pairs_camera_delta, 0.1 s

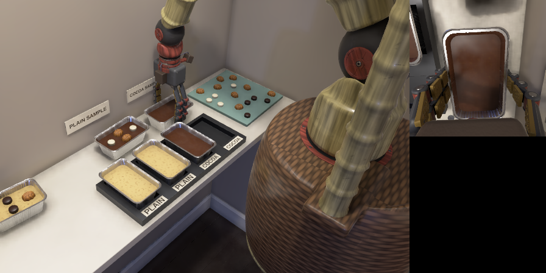R -116 -82 1274, -7 77 64, -76 -45 46, 84. Base. Camera 796, 7 -77 -64

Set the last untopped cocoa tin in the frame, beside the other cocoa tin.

position x=+0 y=-2 z=-2 rotation rx=+0.1 ry=+0.0 rz=+0.0 | base forward=+0 left=+0 turn_left=+0.0
